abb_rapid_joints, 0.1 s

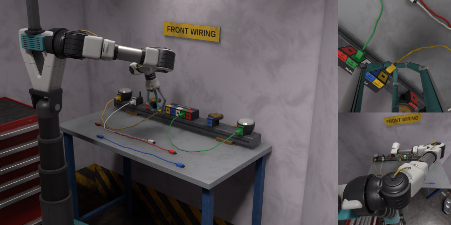R joints 73 52 -98 111 58 -74 -25, 583 -261 112, 22 -10 -97, 0 99 -10, 13, tips 0 -17 199, 7 6 197, -9 8 197. Torso joints 526. Base. Camera -1344 -1517 885, 81 50 -32, 52 -85 0
MoveAbsJ [73.4,52.0,-98.0,110.7,57.5,-74.1,-24.5], vmax, fine, tool0;
g_MoveTo 13.0;
Set_thumb [0.0,-17.1,198.5];
Set_index [7.1,6.4,196.7];
Set_middle [-8.7,8.2,197.3];
Set_torso [525.8];
Set_base [0.0,0.0,0.0];

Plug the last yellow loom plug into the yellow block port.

MoveAbsJ [72.5,50.2,-98.2,106.7,57.2,-71.9,-27.0], vmax, fine, tool0;
g_MoveTo 0.4;
Set_thumb [0.0,-4.0,194.5];
Set_index [3.0,-2.4,193.7];
Set_middle [-3.3,-2.4,194.0];
Set_base [-0.1,0.0,0.0];
